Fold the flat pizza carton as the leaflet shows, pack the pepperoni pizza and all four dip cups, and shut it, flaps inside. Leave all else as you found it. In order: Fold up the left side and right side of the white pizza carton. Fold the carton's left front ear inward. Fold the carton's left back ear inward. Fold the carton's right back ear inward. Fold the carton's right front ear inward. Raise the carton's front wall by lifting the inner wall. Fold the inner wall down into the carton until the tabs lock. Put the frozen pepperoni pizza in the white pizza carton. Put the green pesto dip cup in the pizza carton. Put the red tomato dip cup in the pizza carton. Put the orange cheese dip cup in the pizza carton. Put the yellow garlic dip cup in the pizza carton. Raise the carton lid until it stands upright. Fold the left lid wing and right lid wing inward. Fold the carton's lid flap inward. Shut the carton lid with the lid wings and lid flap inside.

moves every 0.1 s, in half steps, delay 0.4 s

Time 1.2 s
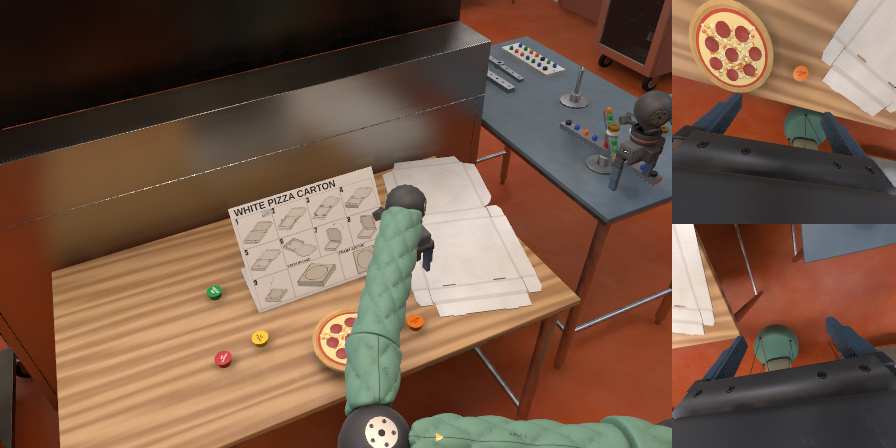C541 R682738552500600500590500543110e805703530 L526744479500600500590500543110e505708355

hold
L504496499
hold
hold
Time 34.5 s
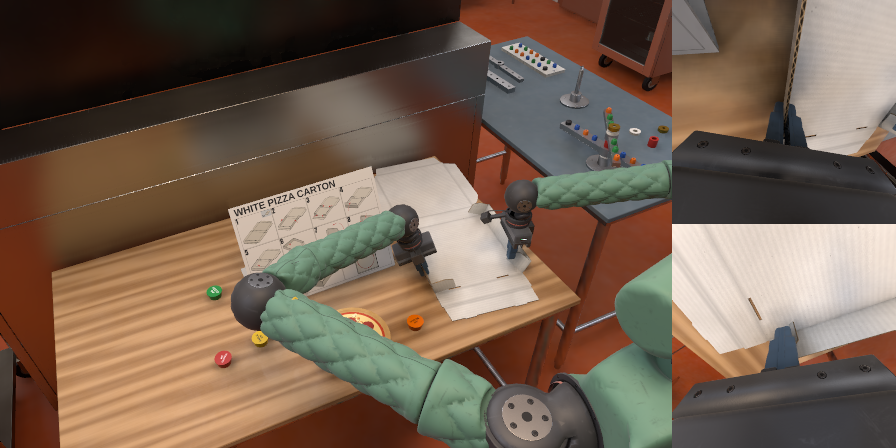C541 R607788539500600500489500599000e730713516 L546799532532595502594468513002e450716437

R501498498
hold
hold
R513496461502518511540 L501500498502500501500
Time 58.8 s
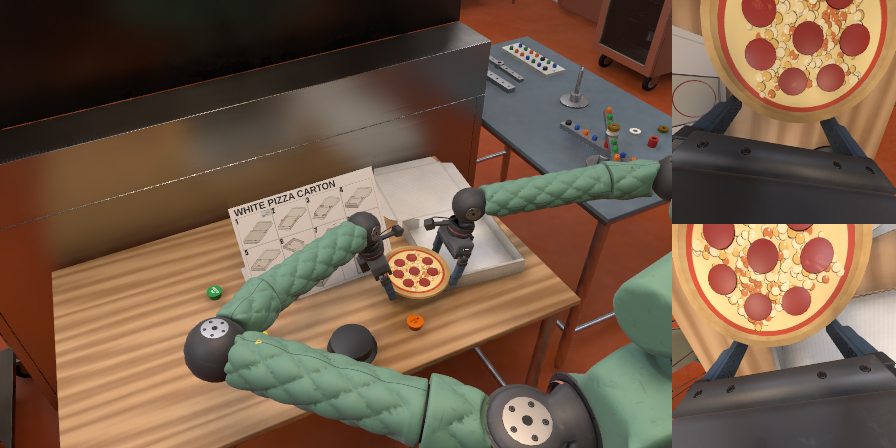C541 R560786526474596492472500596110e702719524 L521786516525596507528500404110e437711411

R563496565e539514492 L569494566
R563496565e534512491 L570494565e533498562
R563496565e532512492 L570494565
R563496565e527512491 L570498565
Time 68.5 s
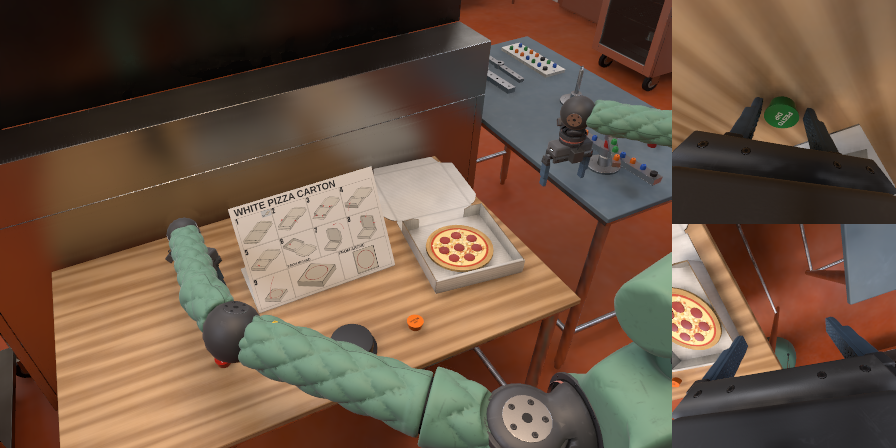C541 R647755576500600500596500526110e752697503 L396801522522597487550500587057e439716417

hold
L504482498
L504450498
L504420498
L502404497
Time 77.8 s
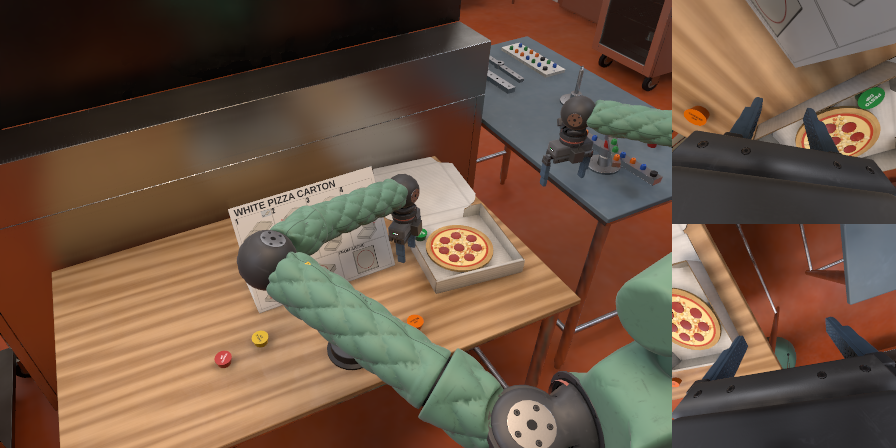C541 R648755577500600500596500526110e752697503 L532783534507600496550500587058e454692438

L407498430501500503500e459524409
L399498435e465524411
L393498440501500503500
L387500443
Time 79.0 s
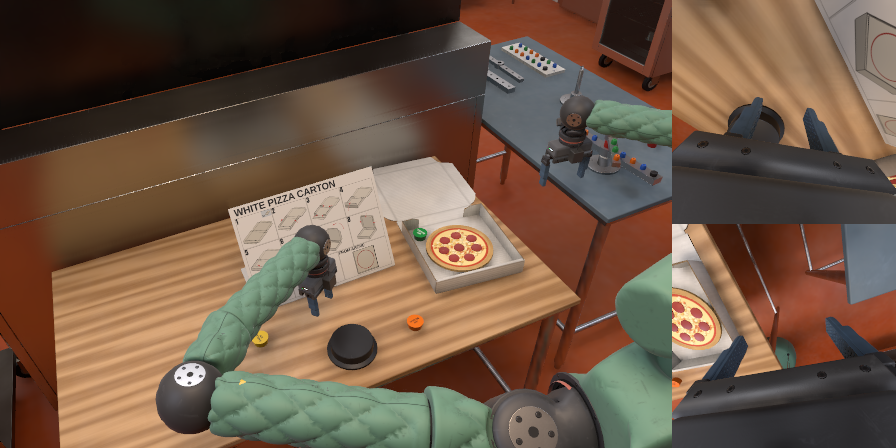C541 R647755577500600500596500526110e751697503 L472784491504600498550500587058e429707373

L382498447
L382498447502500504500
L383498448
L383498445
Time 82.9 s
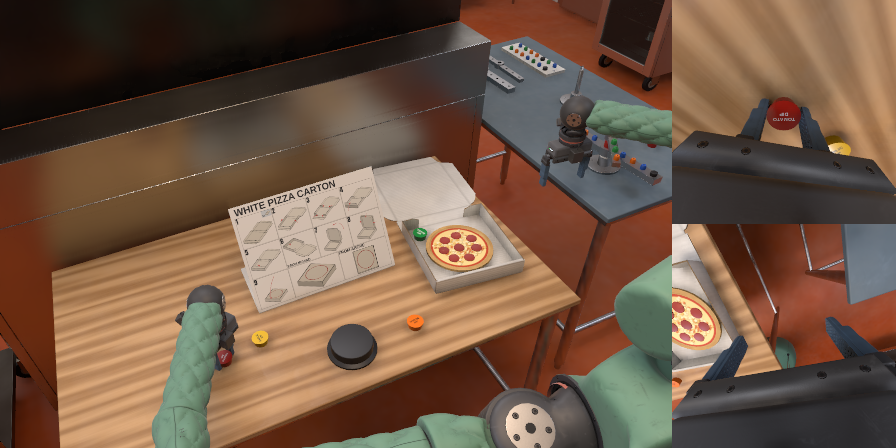C541 R647755577500600500596500526110e751697503 L411801464500600500550500587042e430725340

L503428499
L503464499
hold
L501498498
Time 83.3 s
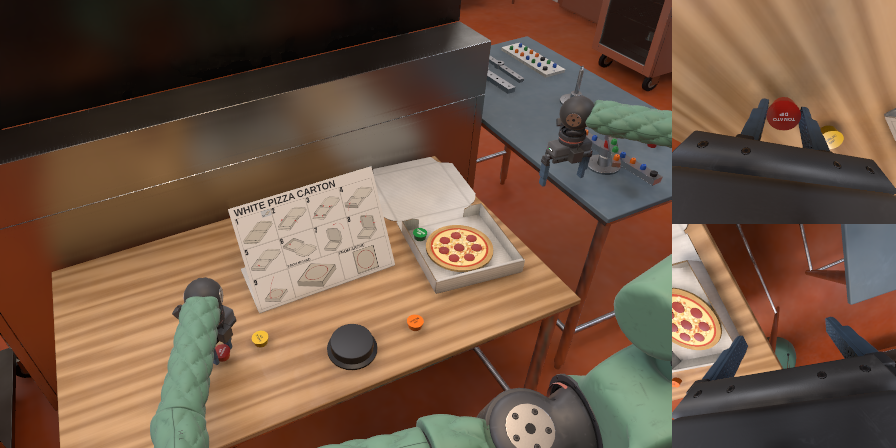C541 R647755577500600500596500526110e751697503 L411792464500600500550500587042e430725339

hold
hold
L550494518
L597494537
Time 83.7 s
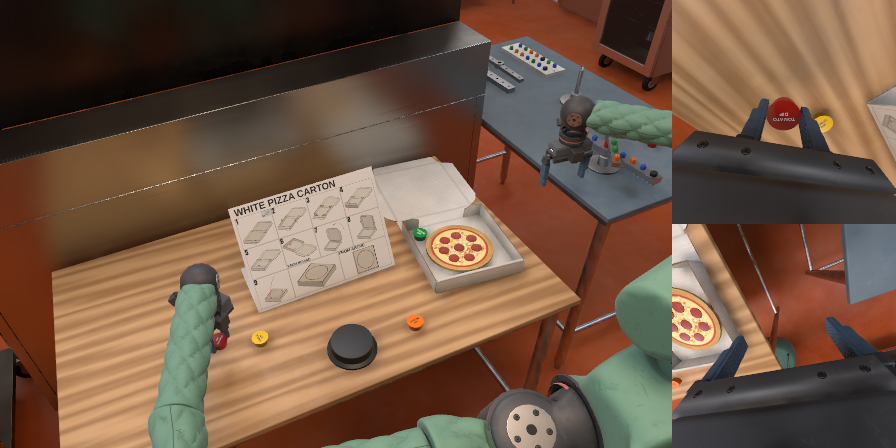C541 R647755577500600500596500526110e751697503 L411783464500600500550500587042e430724338

L625496550499500502500e491474558
L620496547e493470562
Re488498507 L621496548e493466569
L618498543e494470575
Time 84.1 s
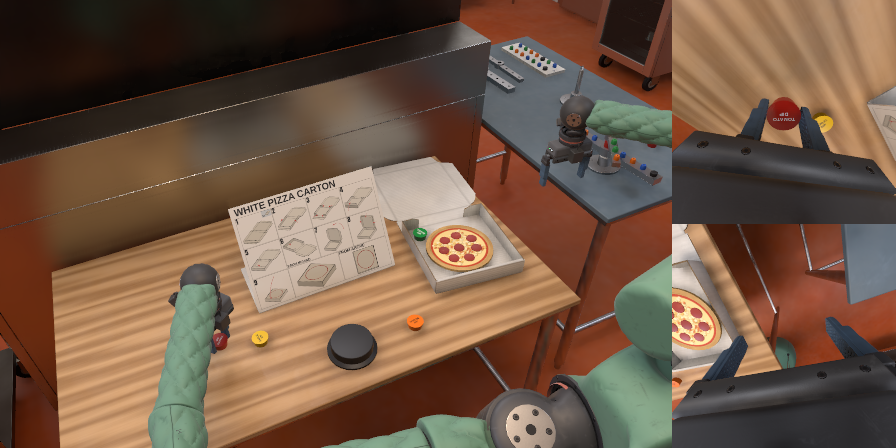C541 R647755576500600500596500526110e752697503 L417783467500600500550500587042e430723341

L623494546e496466583
L628494550e498460592
L621496545e501464594
L618496546e505464599
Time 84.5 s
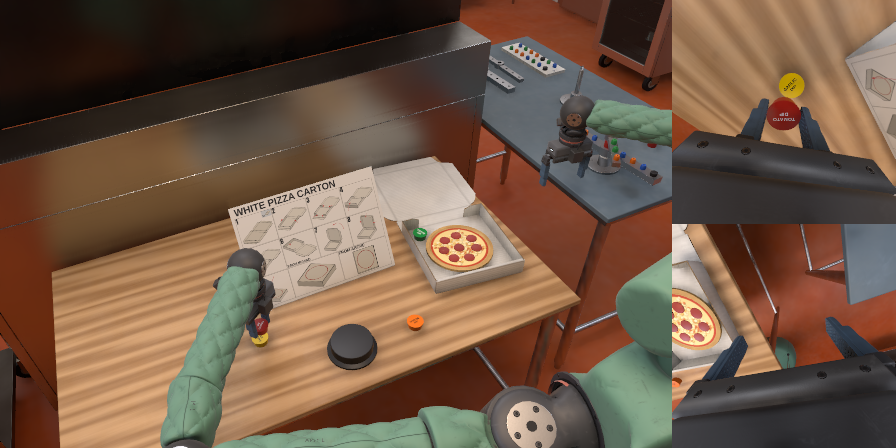C541 R647755577500600500596500526110e751696503 L438784475499600499550501587042e429719349

L621496545e509462606
L618496546e512468606
L618494546e520466616
L621496545e525466619
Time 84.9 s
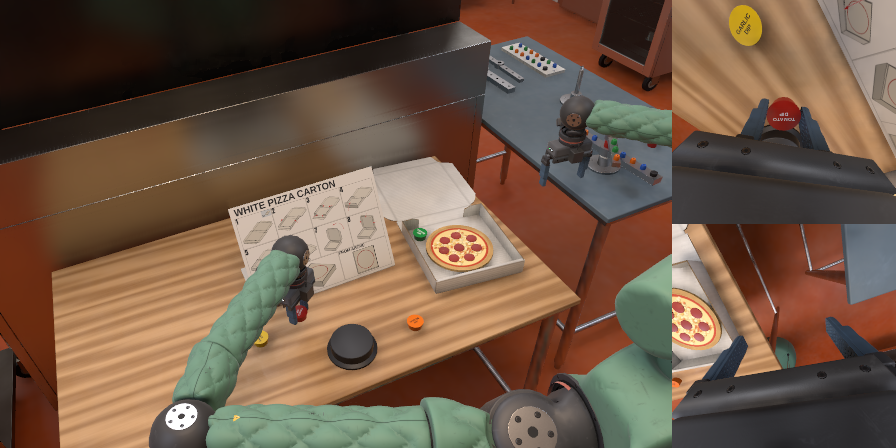C541 R647755577500600500596500526110e751696503 L466783487499600500550501587042e428711369

L623496546e530468620
L618496546e535472618
L620496547e543474624
L618496546e549478623
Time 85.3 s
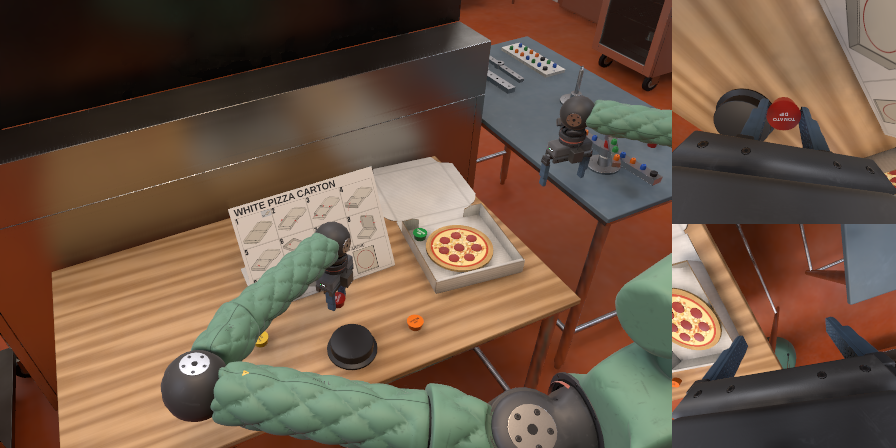C541 R647755577500600500596500526110e751696503 L491783497499600499550501587042e432704390

L620496547e555480621
L616496545e560484618
L621496545e567488620
L621496545e572490616
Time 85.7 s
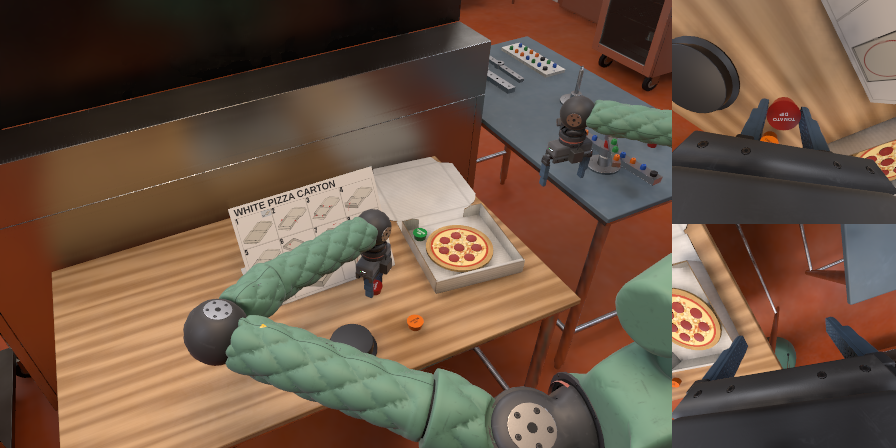C541 R647755577500600500596500526110e751696503 L515783507499600499550501587042e440698414

L620496547e577492612
L620498547e582496608
L616496545e583498600
L618496546e590504599
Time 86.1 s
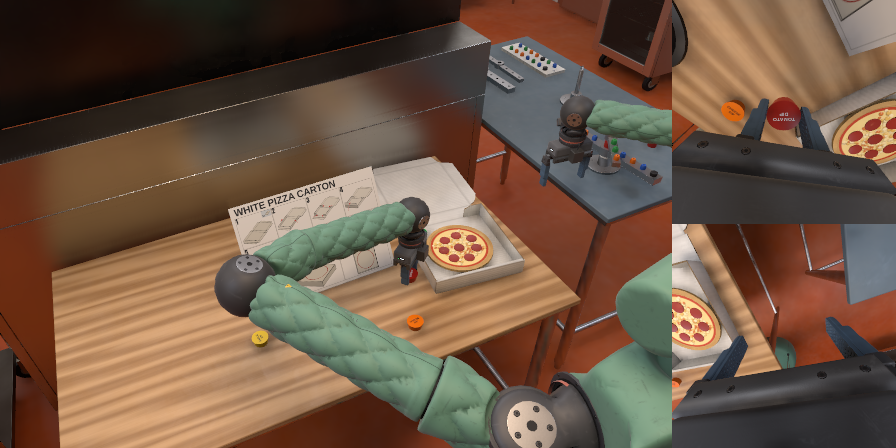C541 R648755577500600500596500526110e751696503 L536783515499600499550501587042e449695430

L615496546e592506593
L618498546e599508590
L616498545e599512583
L613500543e598516576
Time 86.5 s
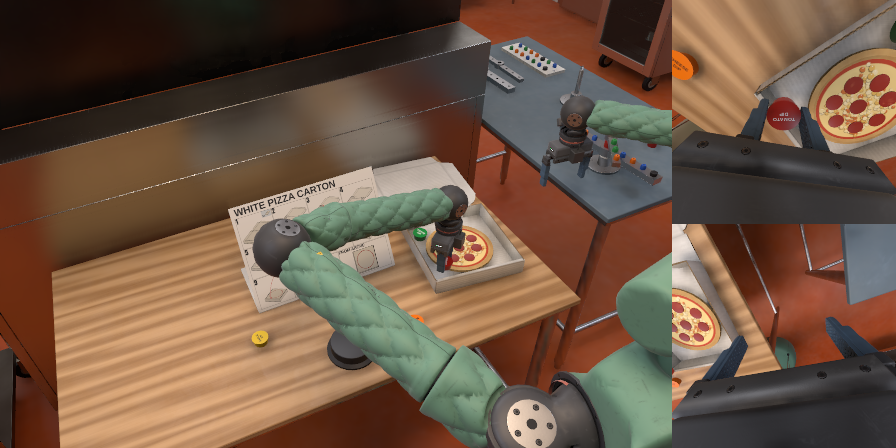C541 R648755577500600500596500526110e752696503 L564783526499600499550501587042e469692456

L597510537e591522566
L575528527e573530552
L542554516
L514572504
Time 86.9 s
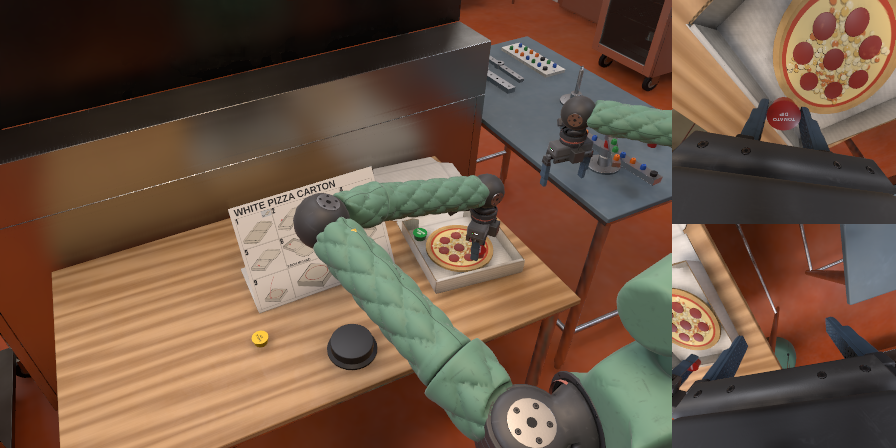C541 R648755577500600500596500526110e752696503 L589783536499600499550501587042e490692473

L499566497
L497548498
L497520498
L499506497
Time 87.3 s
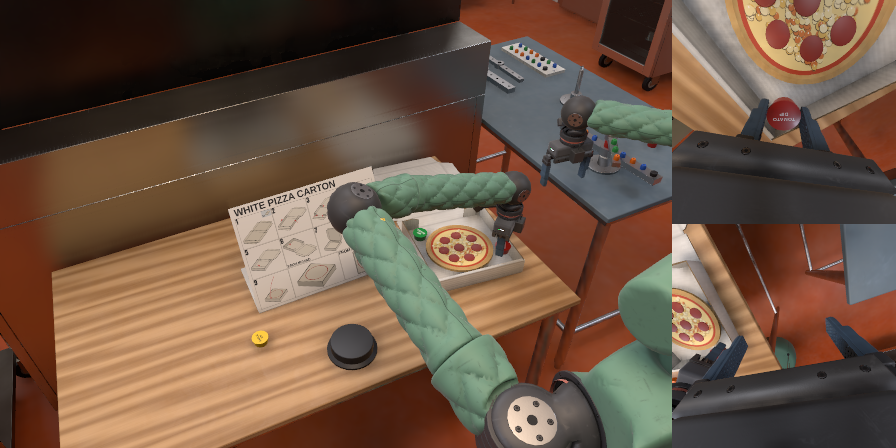C541 R648755577500600500596501526110e751696503 L602790542499600499550501587042e499695480

L499498497501500498497
hold
hold
hold
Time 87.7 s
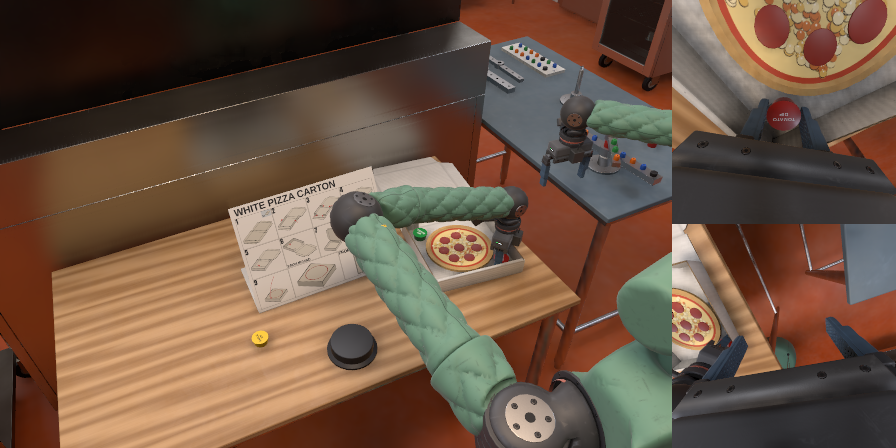C541 R648755577500600500596500526110e752696503 L602800542499600499550501587042e500702481

hold
L499498497502500501516
Le510506507
L499498497500500500500
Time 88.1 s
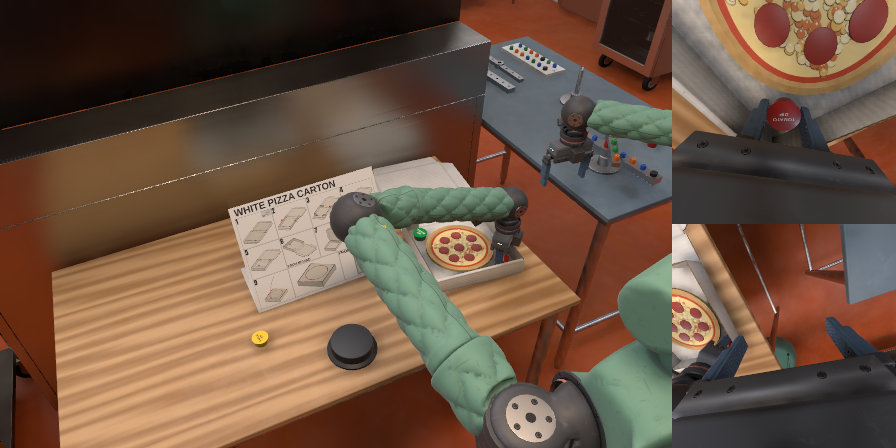C541 R648755577500600500596500526110e752696503 L603800542500600500550500587042e499703481

hold
L498474499
L498436499e502476497
L491414492500504500500e495462490
L480418480500510500500
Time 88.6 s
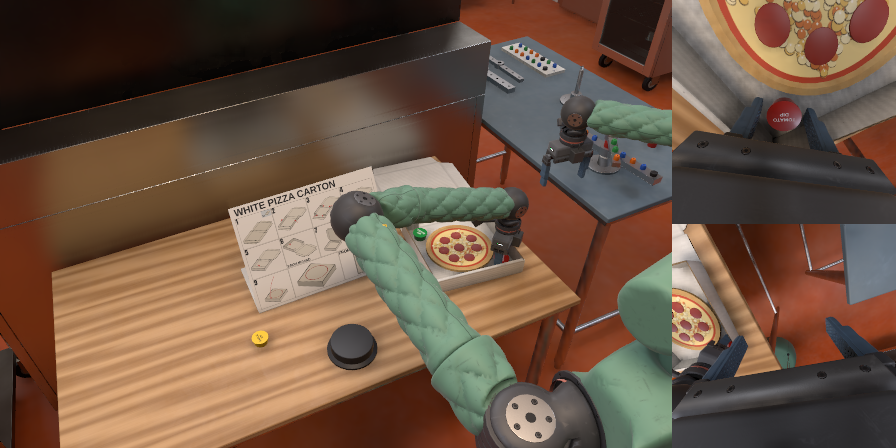C541 R648755577500600500596500526110e751696503 L602801542500600500550500587057e500702481

L459442464500526500500
L436472449500542500500
L417490434500556500500e423508450
L411500428498560499500e422508444
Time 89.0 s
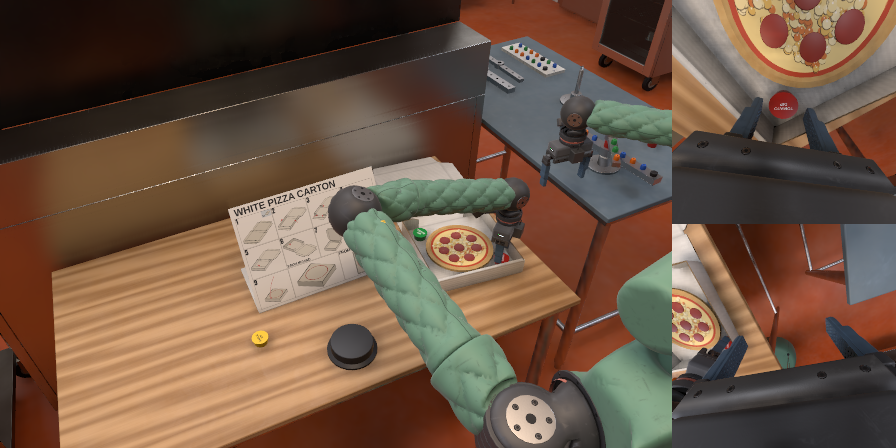C541 R648755577500600500596500526110e751696503 L602791542500600500550500586058e498696479

L411500428500560500500
L410500425499560502500
L412498426499558502500
L413500429500558500500e427516426
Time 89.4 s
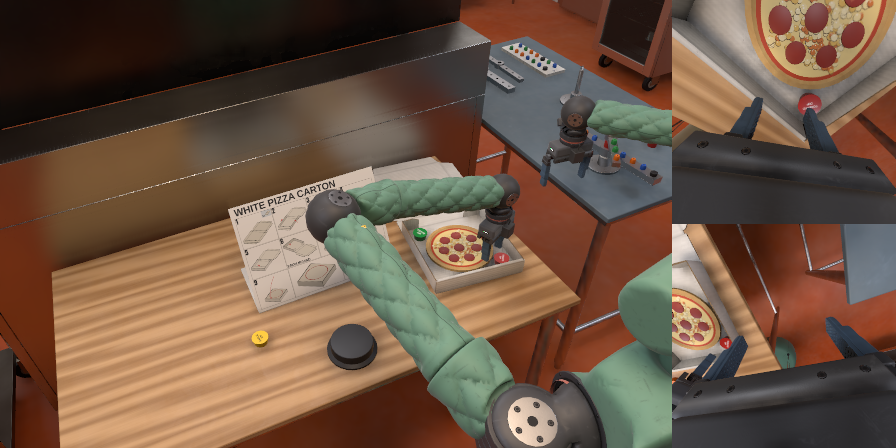C541 R648755577500600500596500526110e751696503 L588783530500600500575500566058e481693467

L409500427498560499500e426516419
L411500428497558501500e430514416
L411502428499558502500
L413500429499560502500
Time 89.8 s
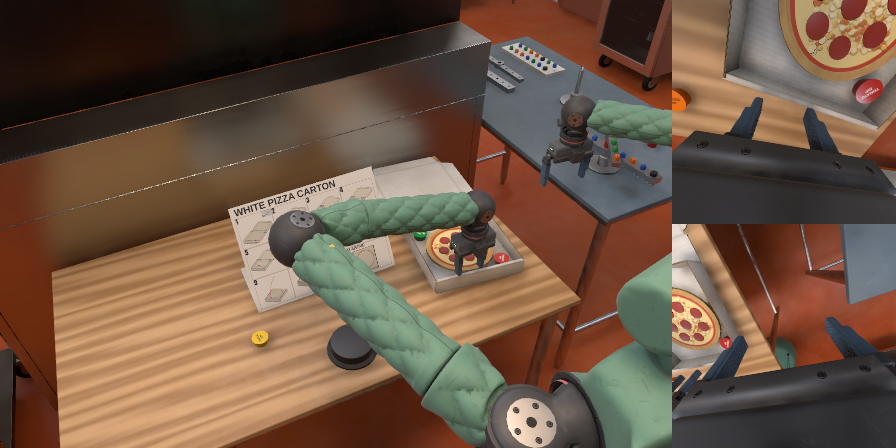C541 R648755577500600500596500526110e752696503 L572784517500600500594500534058e467694455

L411500428500560500500
L411500428500560500500e441520392
L429500440499548502500
L465498470499524502500
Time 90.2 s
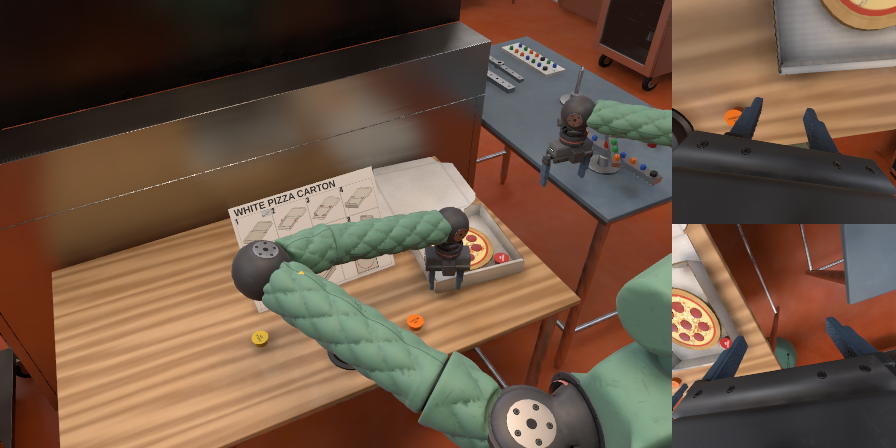C541 R648755577500600500596500526110e752696503 L553784502500600500600500491058e451697435

L494498494
L503498502
hold
L499512497
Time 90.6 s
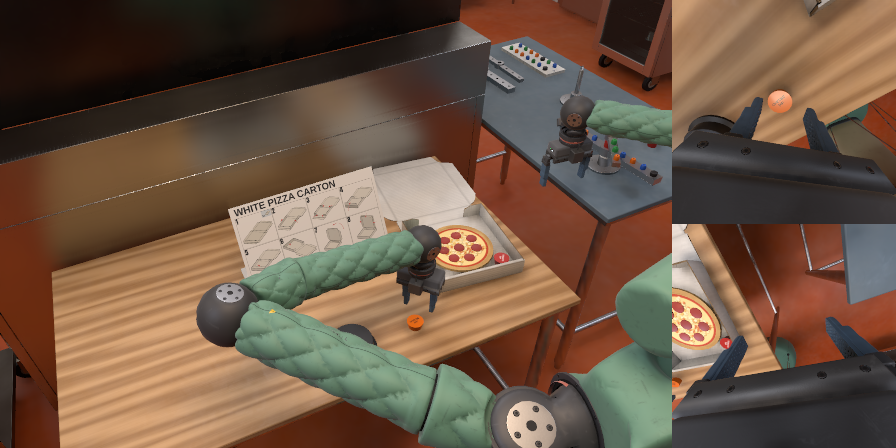C541 R647755576500600500596500526110e752696503 L536785489500600501588500453058e439701413

L497538493
L495556492
L498554496
L498546499e506518520
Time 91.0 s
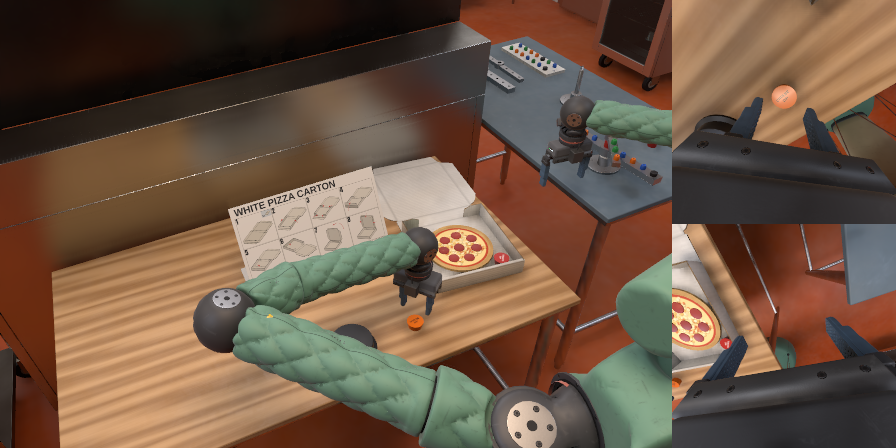C541 R648755577500600500596500526110e751697503 L535785488500600500587500451058e439701412

L501538498e507514522
L502528497e507512519
L502514497
hold
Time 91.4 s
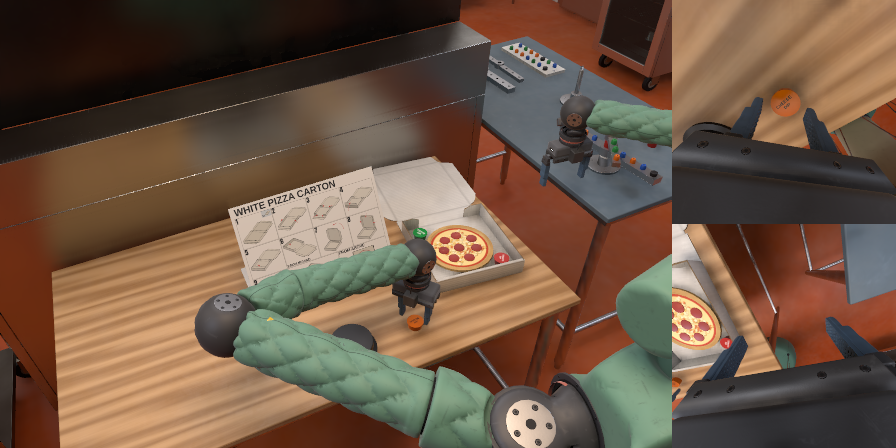C541 R647755577500600500596500526110e751696503 L534796487500600500587500451058e438706414

hold
hold
hold
hold
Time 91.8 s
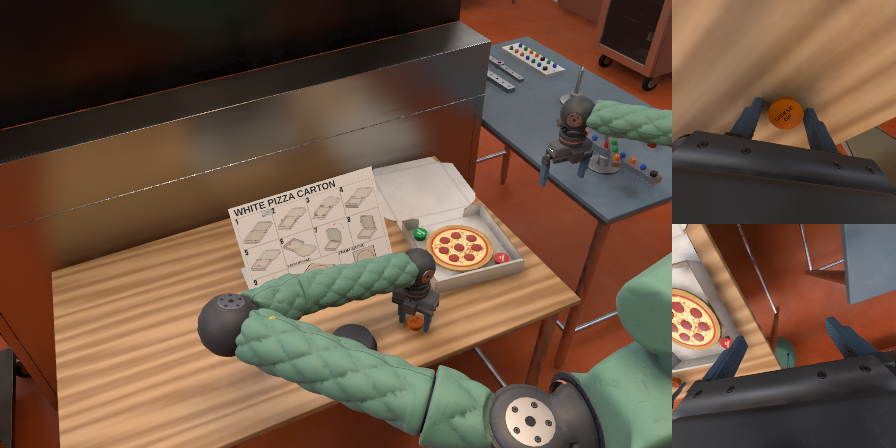C541 R648755577500600500596500526110e751696503 L534801487500600500587500451058e439708415

L499498497
hold
hold
hold
L500496500500500500482
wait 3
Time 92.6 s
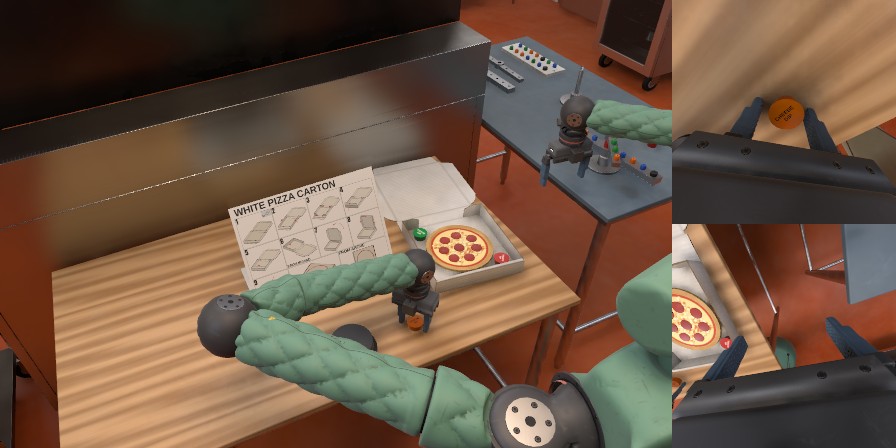C541 R648755577500600500596500526110e751696503 L534801487500600500587500451058e439708414

L502480497
L502448497
L501420498
L501412498e501464491
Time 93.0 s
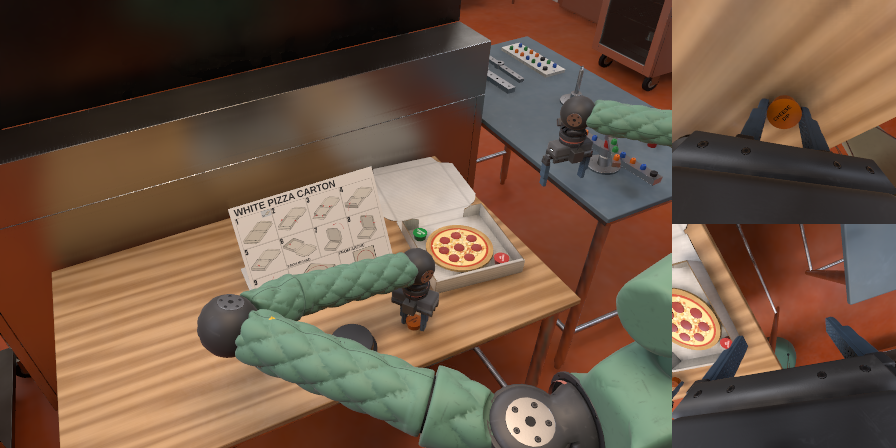C541 R648755577500600500596500526110e751696503 L534801487500600500587500451042e439708414

L501428498
L501466498
hold
hold
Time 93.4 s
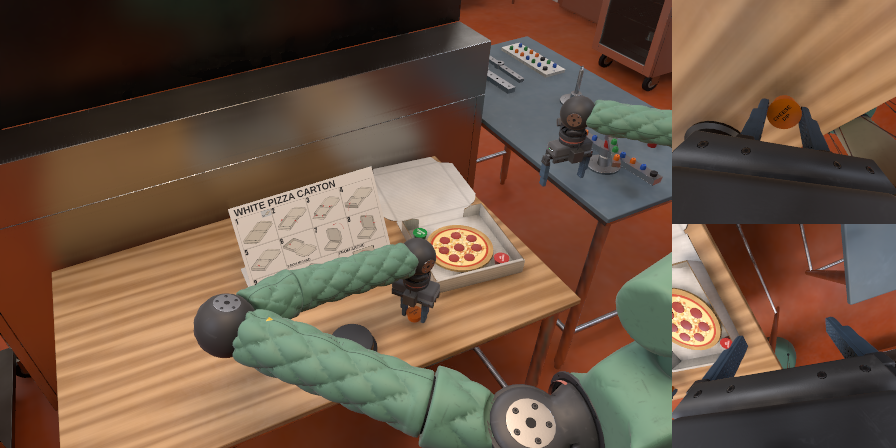C541 R647755577500600500596500526110e751696503 L534790487500600500587500451042e438705412

hold
L501496498
L506496506
L527496544
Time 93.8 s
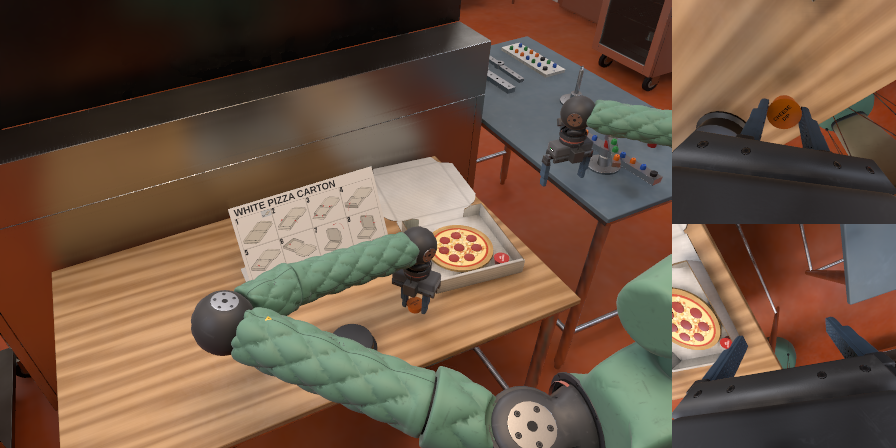C541 R648755577500600500596500526110e751696503 L534784487500600500587500451042e438701410

L553496584
L568496609e568486630
L568498611e572486623
L568494609e575492616
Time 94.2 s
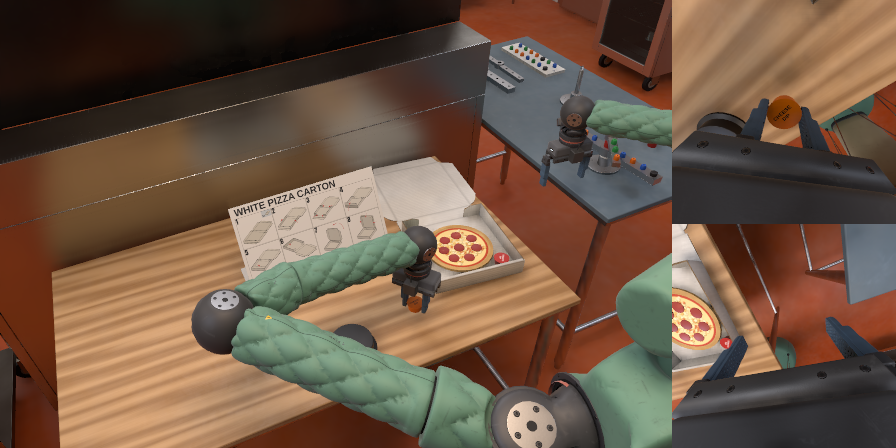C541 R648755576500600500596500526110e751696503 L535784488500600500587500451042e438701411

L567496606e577498610
L559506593
L545526574
L524554544
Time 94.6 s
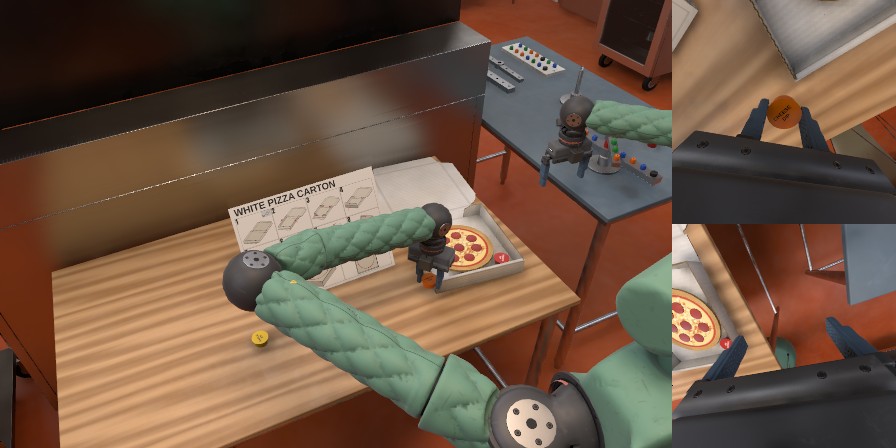C541 R648755577500600500596500526110e751696503 L549784514500600499587500451042e453697438

L508576517e524548537
L498570499e512542522
L498548496e509530515
L498522496
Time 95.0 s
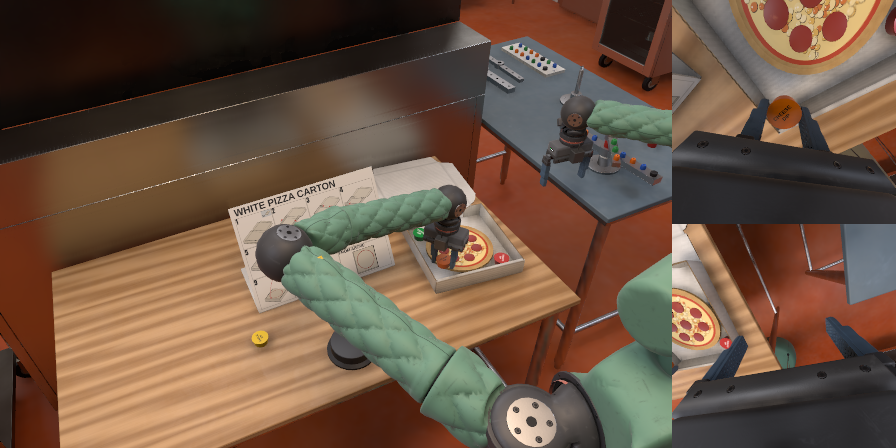C541 R648755577500600500596500527110e752696503 L560789530499600499587500451042e465700453

hold
hold
hold
hold
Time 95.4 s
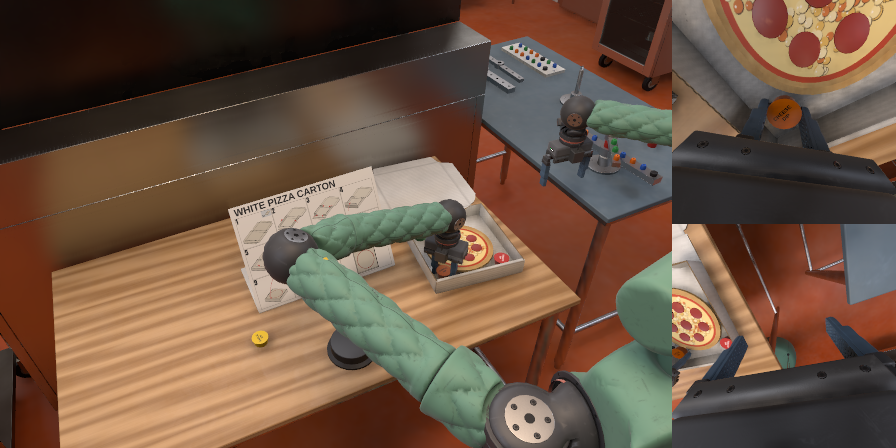C541 R648755577500600500596500526110e752696503 L559800530500600500587500451042e465704455

hold
L498498496
hold
L497498498
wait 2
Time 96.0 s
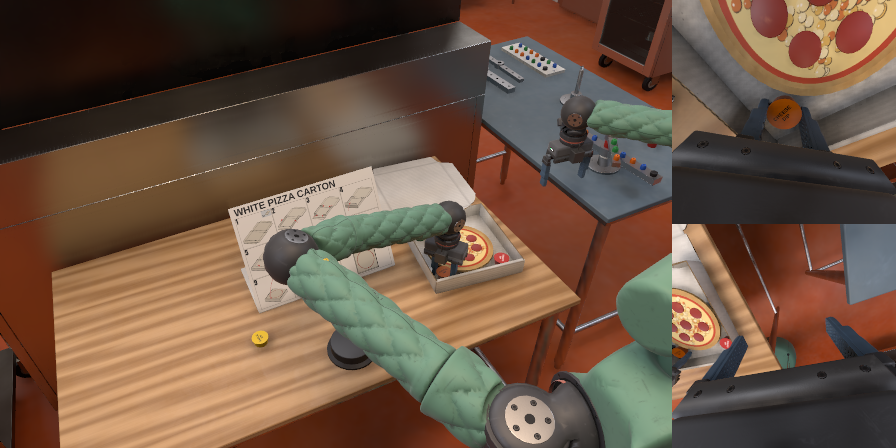C541 R648755577500600500596500526110e752696503 L559800530500600500587500451042e465705455

hold
L499498497500500500516
hold
hold
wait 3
